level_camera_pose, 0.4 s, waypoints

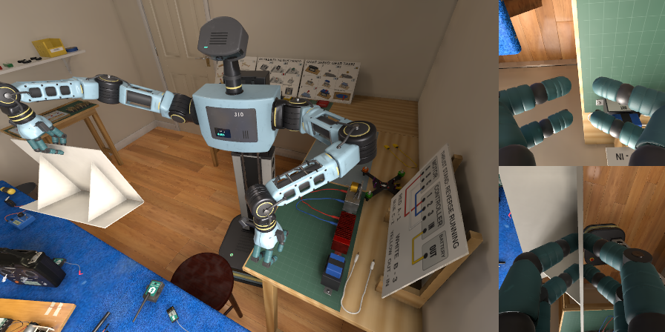R -706 410 676, 5 99 17, 28 -17 94, 0, tips 19 -6 130, 19 6 130, -19 6 130, -19 -6 130. L 20 651 385, 12 99 -8, 54 0 84, 17, tips 19 16 109, 19 -17 109, -19 -16 109, -19 16 109. Base. Camera 800, -5 62 78, 100 8 0
R323602419505599517528483594000t500500500i500500500m500500500r500500500 L505663346512599492554500584017t500500500i500500500m500500500r500500500 B500500500

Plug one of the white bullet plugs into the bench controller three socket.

R324602419505599517528483594000t500526484i500460461m500459458r500540462 L538668328512599492554500584016t500501500m500499500r500500501
